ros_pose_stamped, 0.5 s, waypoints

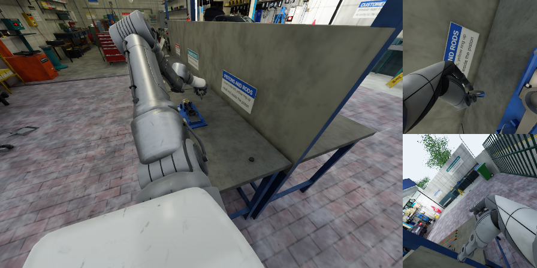R 582 37 498, 32 92 -22, 93 -35 -11, 104, tips 9 -10 133, 25 112 135, 7 113 135, -11 113 131. L 355 901 151, 22 52 -82, -95 29 -7, 3, tips 16 -38 134, 18 -64 135, 7 -48 67, -11 -47 60. Base. Head 71 40. Camera 81 83 535, 24 72 -65, 95 -32 0
right_pose: {position: {x: 0.5816, y: 0.0374, z: 0.4979}, orientation: {x: -0.661, y: -0.417, z: -0.488, w: 0.389}}
right_gripper: {position: 0.1037}
right_thumb: {thumb_x: 0.0088, thumb_y: -0.0100, thumb_z: 0.1331}
right_index: {index_x: 0.0249, index_y: 0.1123, index_z: 0.1349}
right_middle: {middle_x: 0.0065, middle_y: 0.1127, middle_z: 0.1353}
right_ring: {ring_x: -0.0114, ring_y: 0.1131, ring_z: 0.1313}
left_pose: {position: {x: 0.3547, y: 0.9005, z: 0.1507}, orientation: {x: -0.576, y: 0.761, z: 0.149, w: 0.258}}
left_gripper: {position: 0.0025}
left_thumb: {thumb_x: 0.0165, thumb_y: -0.0377, thumb_z: 0.1336}
left_index: {index_x: 0.0177, index_y: -0.0644, index_z: 0.1353}
left_middle: {middle_x: 0.0069, middle_y: -0.0484, middle_z: 0.0674}
left_ring: {ring_x: -0.0109, ring_y: -0.0469, ring_z: 0.0602}
base: {forward: 0.0000, left: 0.0000, turn_left: 0.000}
head: {pan: 1.244, tilt: 0.706}

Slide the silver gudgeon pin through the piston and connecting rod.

right_pose: {position: {x: 0.5818, y: 0.0373, z: 0.4979}, orientation: {x: -0.660, y: -0.417, z: -0.488, w: 0.389}}
left_pose: {position: {x: 0.2729, y: 0.9689, z: 0.1403}, orientation: {x: -0.685, y: 0.663, z: 0.194, w: 0.230}}
left_gripper: {position: 0.0000}
left_thumb: {thumb_x: 0.0202, thumb_y: -0.0695, thumb_z: 0.1192}
left_index: {index_x: 0.0231, index_y: -0.0335, index_z: 0.1204}
left_middle: {middle_x: 0.0069, middle_y: -0.0484, middle_z: 0.0678}
left_ring: {ring_x: -0.0109, ring_y: -0.0462, ring_z: 0.0603}
head: {pan: 1.242, tilt: 0.706}
